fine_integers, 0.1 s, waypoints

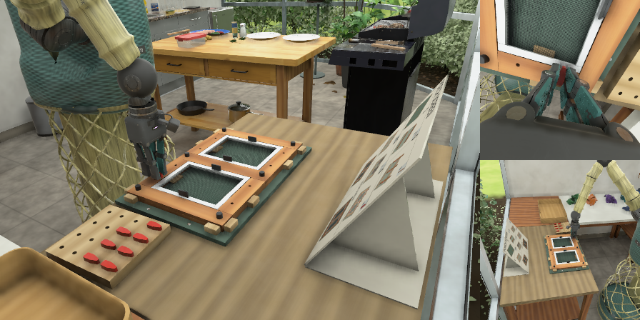R 572 -385 61, -2 0 -100, -3 -100 0, 13. Base. Camera 1161 -937 493, -46 75 -48, 87 49 -5
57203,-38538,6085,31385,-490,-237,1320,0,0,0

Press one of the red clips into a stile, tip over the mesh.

57112,-38575,5601,31377,-350,-205,0,1,5,-1
